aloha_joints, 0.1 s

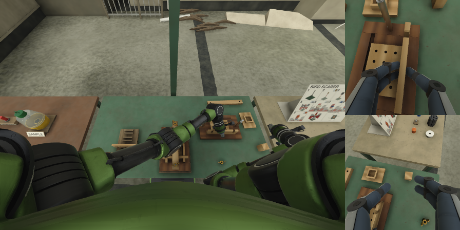R joints 65 -9 137 36 -91 98, 302 -560 242, 16 -50 -85, -95 -31 0, 50, tips 0 -34 146, 12 33 147, -12 33 147. L joints -51 37 46 44 -89 39, 398 -350 73, 8 -47 -88, -100 -3 -7, 9, tips 0 14 145, 12 -12 146, -12 -12 147. Torso joints 708. Base. Head 0 62. Camera 97 -2 875, 47 0 -88, 0 -100 0
[-0.897, 0.644, 0.809, 0.763, -1.546, 0.675, 0.07, 0.000, 0.014, 0.145, 0.012, -0.012, 0.146, -0.012, -0.012, 0.147, 1.128, -0.157, 2.385, 0.626, -1.584, 1.714, 0.39, 0.000, -0.034, 0.146, 0.012, 0.033, 0.147, -0.012, 0.033, 0.147, 0.708, 0.000, 0.000, 0.000, 0.002, 1.080]

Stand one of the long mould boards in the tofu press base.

[-0.897, 0.648, 0.796, 0.762, -1.539, 0.669, 0.11, 0.000, 0.017, 0.145, 0.012, -0.016, 0.146, -0.012, -0.016, 0.147, 1.127, -0.156, 2.384, 0.626, -1.584, 1.714, 0.40, 0.000, -0.034, 0.145, 0.012, 0.033, 0.146, -0.012, 0.033, 0.146, 0.708, 0.000, 0.000, 0.000, 0.001, 1.080]
